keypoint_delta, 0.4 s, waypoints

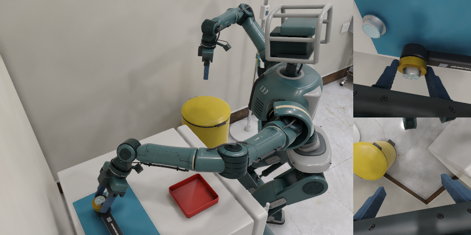R 115 730 1264, -4 100 1, -13 0 -99, 110. L -268 815 604, -51 82 -26, 45 0 -89, 53. Base. Camera 892, -2 62 78, 100 3 0

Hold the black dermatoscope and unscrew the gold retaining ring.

R496519390439496445480495547 L517468558536500485514500442 B500500500
